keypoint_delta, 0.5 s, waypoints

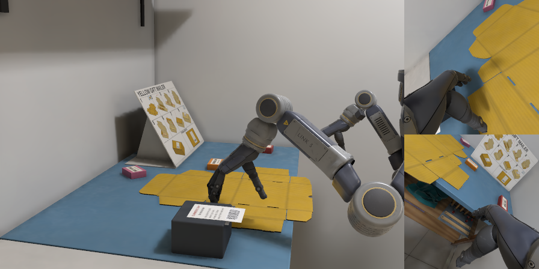R 456 397 1492, 0 100 0, -97 0 23, 96, tips 15 -12 123, 21 106 124, 4 106 125, -13 107 122, -28 104 102. L 95 370 1001, 17 99 -4, 96 -17 -22, 96, tips 15 12 123, 21 -106 124, 4 -106 125, -13 -107 122, -28 -104 102. Base. Camera 1253, 0 21 98, 100 -1 0

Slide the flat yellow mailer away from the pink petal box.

R499474499500501500500501500 L498523501502498499502500498 B500500500
